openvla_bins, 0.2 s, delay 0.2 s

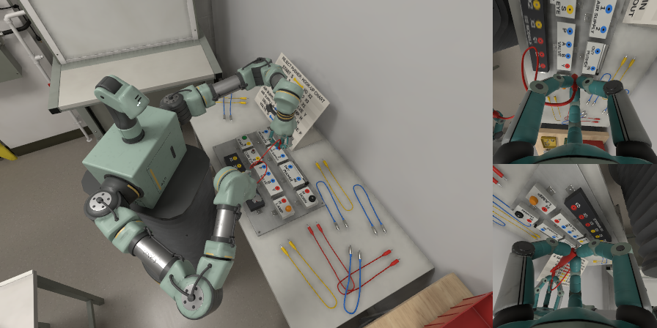R 8 90 938, 20 16 97, -77 -58 25, 9, tips 0 -15 131, 9 6 131, -10 7 131. L 131 -78 1020, 0 57 82, 46 -72 51, 6, tips 0 11 145, 10 -6 145, -9 -5 144. Base. Camera 1044, 0 -57 -82

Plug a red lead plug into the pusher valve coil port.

128 128 128 128 128 128 0 128 128 128 128 128 128 128 128 128 128 128 128 128 128 128 39 128 128 128 128 128 128 128 127 129 128 128 121
